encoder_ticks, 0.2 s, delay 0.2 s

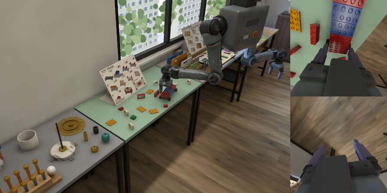R joints -2 -3 96 98 31 -95 -22, -56 -603 77, 0 0 -100, -97 26 0, 94. L joints -17 -11 31 111 -11 -91 -82, 280 380 63, 0 0 -100, -87 -50 0, 67. Torso joints 564. Base. Camera -960 1433 1080, 69 -48 -54, -57 -82 0
2021,2012,3142,3158,2405,962,1794,94,1858,1927,2399,3308,1927,1010,1115,67,564,0,0,2048

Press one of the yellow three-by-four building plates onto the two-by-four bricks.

2021,2011,3143,3158,2405,963,1793,94,1885,1904,2487,3333,1942,976,1093,77,564,0,0,2048
